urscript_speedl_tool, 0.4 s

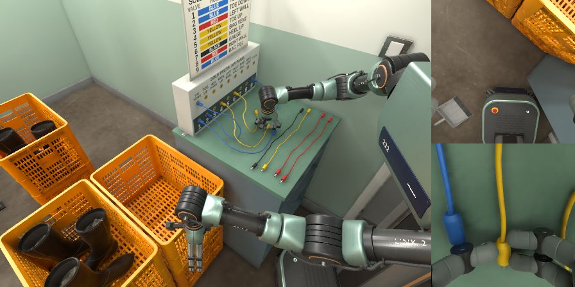R 242 819 894, 17 96 24, -91 5 42, 7, tips 0 -12 129, 12 11 130, -12 12 131. L -67 768 310, 0 100 0, 6 0 100, 126, tips 0 75 145, 12 -74 147, -12 -74 147. Base. Camera 823, -1 72 69, 100 2 0

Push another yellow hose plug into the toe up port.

speedl(in_tool([-0.004, 0.000, -0.015, 0.00, 0.00, 0.00]), a=5) # right
rq_move(255) # right
set_thumb([0.000, -0.004, 0.005]) # right
set_index([0.000, 0.002, 0.003]) # right
set_middle([0.000, 0.005, 0.003]) # right
speedl(in_tool([0.000, 0.000, 0.000, 0.00, 0.00, 0.00]), a=5) # left
rq_move(0) # left
set_thumb([0.000, 0.000, 0.000]) # left
set_index([0.000, 0.000, 0.000]) # left
set_middle([0.000, 0.000, 0.000]) # left
set_base([0.000, 0.000, 0.000])
